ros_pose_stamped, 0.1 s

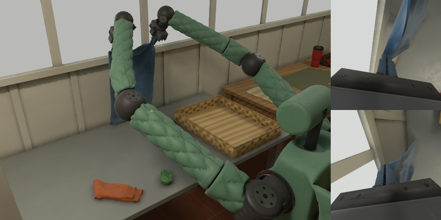R 1055 -37 479, 61 -1 -79, -79 1 -61, 3. L 1058 202 480, 61 -1 -79, -79 2 -61, 3. Base. Camera -365 925 932, 72 -53 -46, -60 -80 -2
right_pose: {position: {x: 1.0550, y: -0.0375, z: 0.4794}, orientation: {x: -0.663, y: 0.674, z: -0.231, w: 0.228}}
right_gripper: {position: 0.0031}
left_pose: {position: {x: 1.0584, y: 0.2024, z: 0.4798}, orientation: {x: -0.661, y: 0.677, z: -0.229, w: 0.229}}
left_gripper: {position: 0.0029}
base: {forward: 0.0000, left: 0.0000, turn_left: 0.000}

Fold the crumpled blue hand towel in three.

right_pose: {position: {x: 1.0544, y: -0.0368, z: 0.4795}, orientation: {x: -0.664, y: 0.674, z: -0.232, w: 0.228}}
right_gripper: {position: 0.0012}
left_pose: {position: {x: 1.0579, y: 0.2022, z: 0.4797}, orientation: {x: -0.661, y: 0.677, z: -0.230, w: 0.229}}
left_gripper: {position: 0.0000}
base: {forward: 0.0001, left: 0.0000, turn_left: 0.000}
